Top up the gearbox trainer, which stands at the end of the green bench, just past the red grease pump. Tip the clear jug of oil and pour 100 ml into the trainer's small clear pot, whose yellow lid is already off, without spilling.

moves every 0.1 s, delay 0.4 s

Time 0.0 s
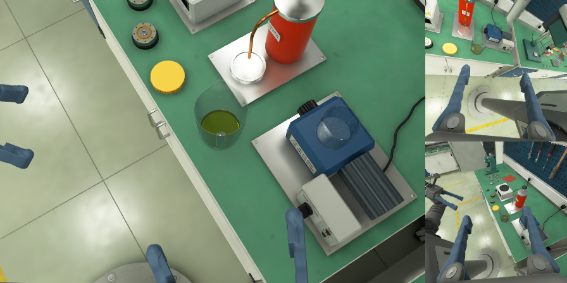C573 R501620263483552584597493524124e567648195 L428670310577564500530464412124e348703330

hold
L501500501
L505501504501502499500
L513502509501506496500
L523504517502509493500e506520494
L534508525503512490500e508529490
L543515533505514487500e508536485
L551525539506514484500e510544479
L557538545507512482500e510550472
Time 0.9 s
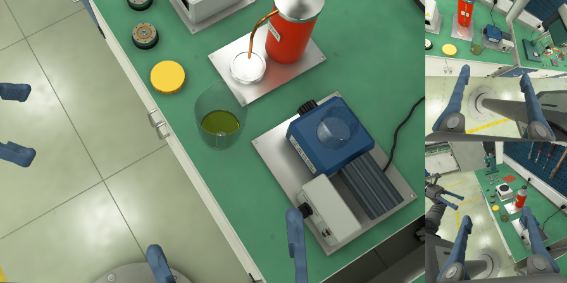C573 R501620263483552584597493524124e567648195 L429670311578563499528464411124e349705330

L559553548509508480500e509554464
L559569549510504480500e507556456
L556584545511500482500e504554449
L550597538512497485500e502550444
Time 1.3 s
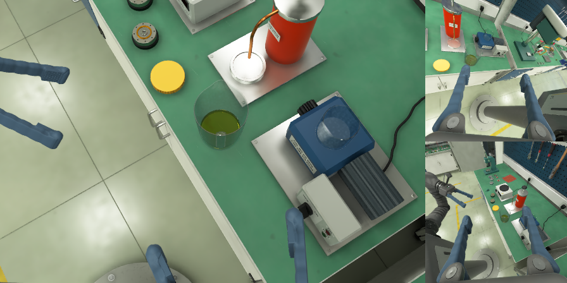C573 R501620263483552584597493524124e567648195 L442674321584553489509466406124e351715326

L542605528513494488500e500544441
L533607517513492492500e498538440
L525603507513491496500e496531443
L517593499512491498500e496523449
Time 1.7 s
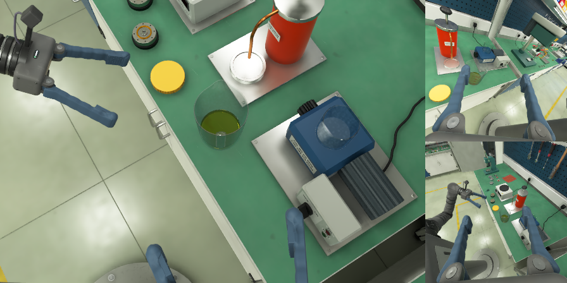C573 R501620263483552584597493524124e567648195 L461694337593535485494475403124e354732314

L511577494510492500500e496517457
L506558492507494501500
L503535494505496501500
L501518497
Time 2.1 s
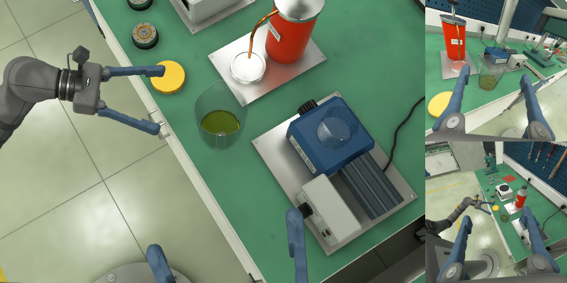C573 R501620263483552584597493524124e567648195 L473728344597525495498489401124e354746296

hold
L500502499500500501500
hold
hold
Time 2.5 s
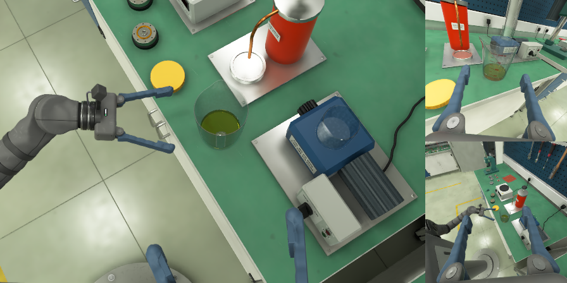C573 R501620263483552584597493524124e567648195 L476749342597525505505499400124e353750283

L502502501
L505504501500499501500
L510509501500497502500
L515512500499494503500
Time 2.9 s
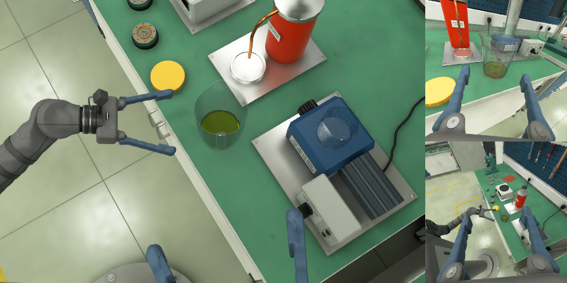C573 R501620263483552584597493524124e567648195 L476751342596526506506500400124e353751282

L519514499499491504500
L523514498499489504500
L527514499499488505500
L531514499499489505500
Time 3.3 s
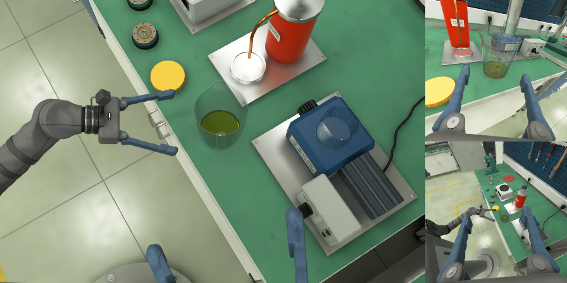C573 R501620263483552584597493524124e567648195 L478752342596527507507500400124e354751283

L535512500500491504500
L538510501
L537509502500497501500
L534507504
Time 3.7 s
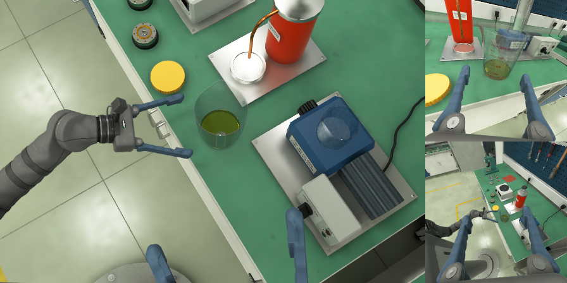C573 R501620263483552584597493524124e567648195 L485757342594531517518499402124e361755279

L527504504
L520502504
L513501502
L507501501
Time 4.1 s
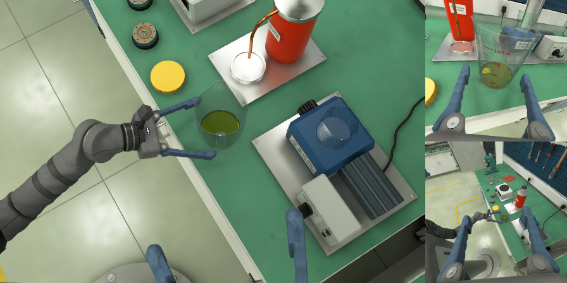C573 R501620263483552584597493524124e567648195 L497760342591534524526500403124e374759277

hold
hold
hold
L500500501500500500481
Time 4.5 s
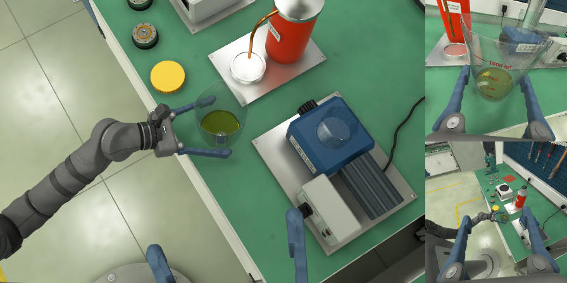C573 R501620263483552584597493524124e567648195 L505762343591534524526500403124e381760278

hold
hold
L500500500
hold
hold
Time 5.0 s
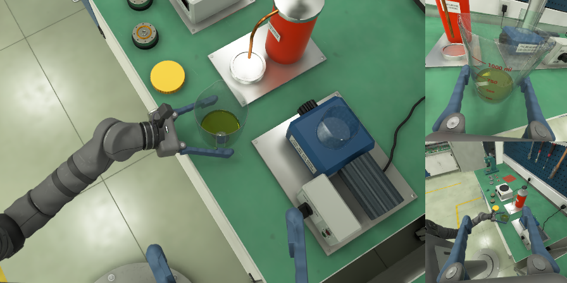C573 R501620263483552584597493524124e567648195 L505762343591534524526500403124e382760279

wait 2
L500498500
L500495499
L501487499
L503477497
L508466494500501500500
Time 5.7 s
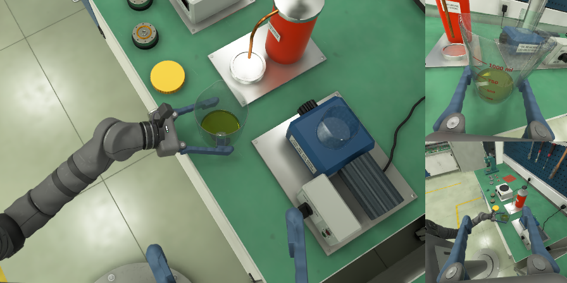C573 R501620263483552584597493524124e567648195 L505762344591534524526500403112e382760279

L514458488500502500500e518498513
L522454482498505500500e525496519
L528456477496507500500
L531461475493509501500
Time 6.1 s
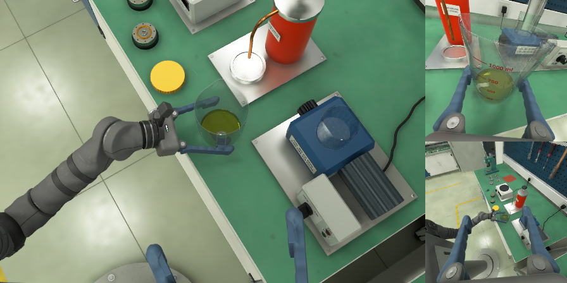C573 R501620263483552584597493524124e567648195 L506759343591535524526500403112e382760280

L531467474490510501500
L530473475488510502500
L529478475486510502500
L528481475485510503500
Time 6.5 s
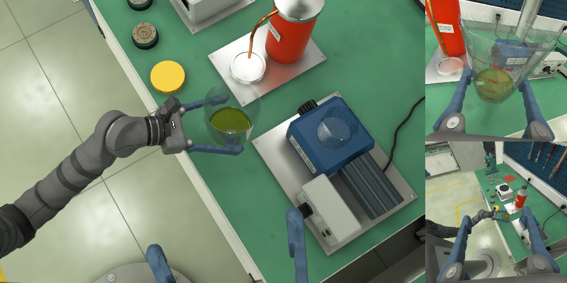C573 R501620263483552584597493524124e567648195 L512745338591535520522498402112e389759285

L527483476484509503500
L526485477484509504500
L525486478484508504500e526483521
L524488478484508504500e525483520
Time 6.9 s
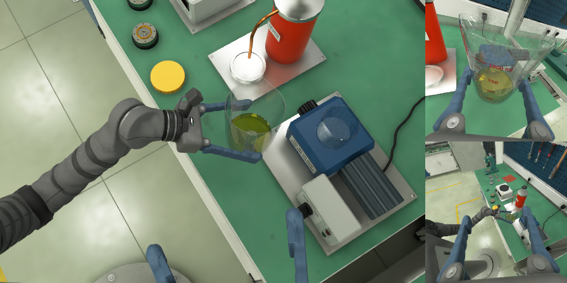C573 R501620263483552584597493524124e567648195 L522735330592539505511486402112e400756295

L524489478484508504500e526484515
L524490479484507505500e530486509
L524491479484507506500
L523492479483506506500
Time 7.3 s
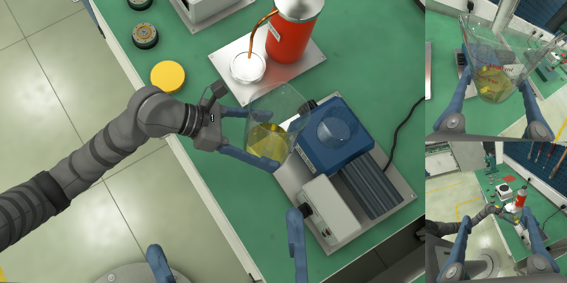C573 R501620263483552584597493524124e567648195 L531730322590542488502468405112e410751302

L523493479483506506500
L523494479483505506500
L523495480484504507500
L523497481485503507500
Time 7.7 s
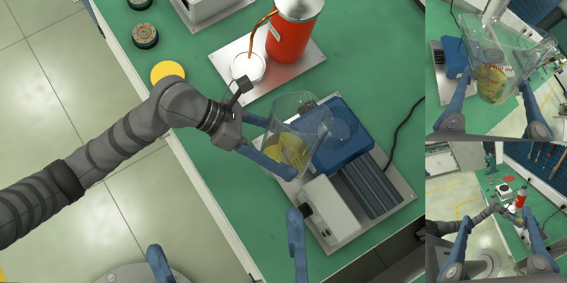C573 R501620263483552584597493524124e567648195 L539727315586543472497451413112e419746306

L522497481485502507500
L519499484487502506500
L515499487489501505500e518495491
L510500492493500503500
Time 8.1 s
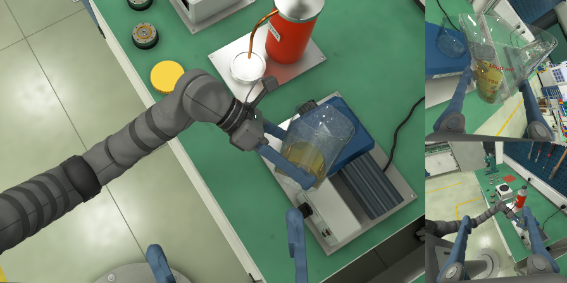C573 R501620263483552584597493524124e567648195 L547725308581542459496435424112e429741306

L505500495
hold
hold
L500499500500500500500
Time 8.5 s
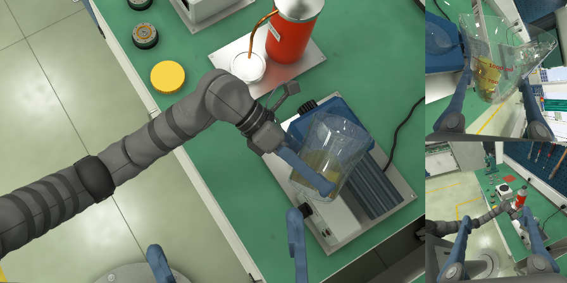C573 R501620263483552584597493524124e567648195 L554725303576541450499423436112e437738305

hold
hold
L500499500499500500500
L500498500498500501500
